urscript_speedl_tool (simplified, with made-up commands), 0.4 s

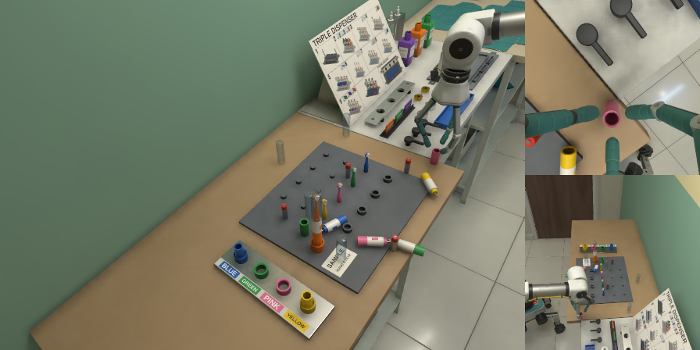R 404 696 825, 0 100 0, 94 0 -33, 33, tips 0 -23 199, 20 11 199, -21 12 200. Base. Camera 1610, -8 67 74, 99 11 0

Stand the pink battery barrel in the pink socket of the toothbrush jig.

speedl(in_tool([-0.001, 0.000, 0.040, 0.00, 0.01, 0.00]), a=5)
rq_move(206)
set_thumb([0.000, 0.000, 0.000])
set_index([0.000, 0.000, 0.000])
set_middle([0.000, 0.000, 0.000])
set_base([0.000, 0.000, 0.000])
